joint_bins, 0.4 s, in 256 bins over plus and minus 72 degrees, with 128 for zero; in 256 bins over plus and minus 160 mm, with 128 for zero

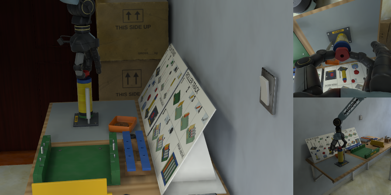R joints -68 67 -5 68 7 45 -35, 412 755 188, 0 0 -100, -11 99 0, 36, tips 0 -31 157, 30 94 176, 0 28 160, -30 95 176. Torso joints 759. Camera 1218 -961 723, -29 90 -32, 95 30 -1

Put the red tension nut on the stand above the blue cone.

120 129 113 128 147 129 192 34 128 128 128 128 128 128 128 128 128 128 128 128 128
